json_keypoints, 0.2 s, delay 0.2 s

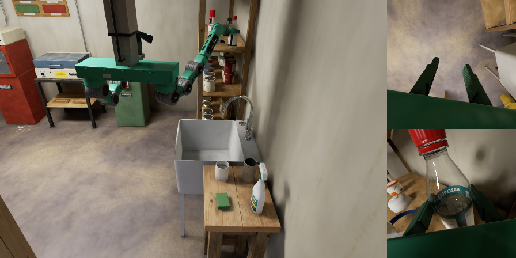R 762 -619 675, 83 -53 -17, -54 -84 0, 73. L 626 194 297, 10 0 -100, -51 -86 -5, 53. Base. Camera -1384 -615 1059, 84 13 -53, 16 -99 1
{"right": {"points": [662.1, -555.3, 695.4, 786.8, -579.6, 675.0, 737.1, -657.8, 675.1]}, "left": {"points": [614.3, 194.1, 415.9, 607.4, 162.6, 294.6, 645.1, 225.6, 298.4]}, "base": [0.0, 0.0, 0.000]}

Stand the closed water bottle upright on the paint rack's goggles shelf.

{"right": {"points": [664.3, -556.1, 693.4, 796.2, -568.9, 673.0, 732.0, -670.1, 673.1]}, "left": {"points": [614.2, 194.3, 416.0, 607.2, 162.8, 294.7, 644.9, 225.8, 298.5]}}
